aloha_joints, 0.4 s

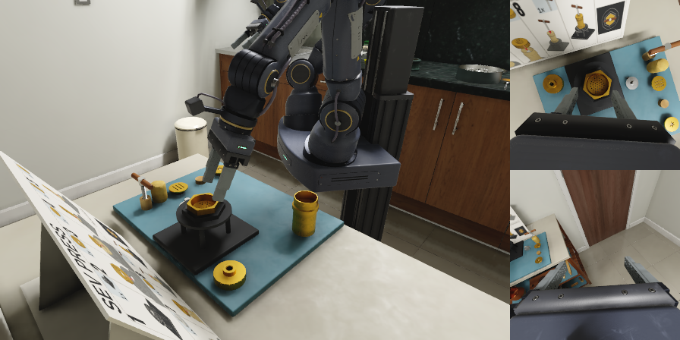R joints 23 -47 -3 132 27 52 125, 288 -262 1081, 78 27 -57, 26 -96 -10, 110. L joints -27 14 -71 105 15 38 143, 416 463 919, 37 8 -93, 25 -97 2, 63. Torso joints 426. Base. Camera 413 1025 1248, -12 -87 -47, -99 14 0
[-0.480, 0.248, -1.231, 1.836, 0.259, 0.666, 2.494, 0.57, 0.394, -0.822, -0.046, 2.300, 0.464, 0.899, 2.178, 1.00, 0.426, 0.000, 0.000, 0.000]

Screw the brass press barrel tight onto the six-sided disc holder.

[-0.927, 0.158, -1.712, 1.875, 0.031, 0.863, 2.832, 0.67, 0.394, -0.822, -0.046, 2.298, 0.464, 0.901, 2.179, 1.00, 0.425, 0.000, 0.000, 0.000]
